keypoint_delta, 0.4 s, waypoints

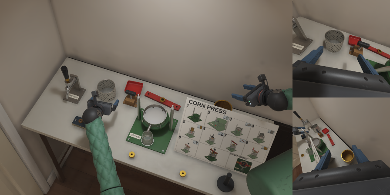R 411 1346 970, -53 57 62, 76 0 65, 68. L -215 1542 1061, 20 54 82, 97 0 -23, 109. Base. Camera 2482, -1 82 57, 100 1 0

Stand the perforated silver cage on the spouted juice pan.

R500500500 L485526569491498511488497497 B500500500
